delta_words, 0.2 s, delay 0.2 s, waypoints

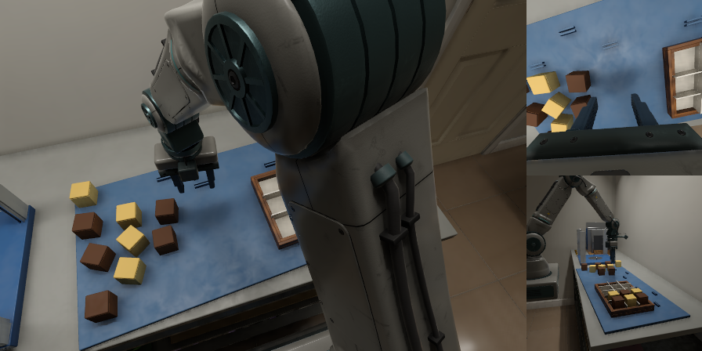R -137 546 357, 0 100 0, 98 0 19, 54. Base. Camera 696, 1 82 57, 100 -1 0

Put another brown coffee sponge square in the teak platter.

R left 83 down 39 near 5 cw 1 B500500500
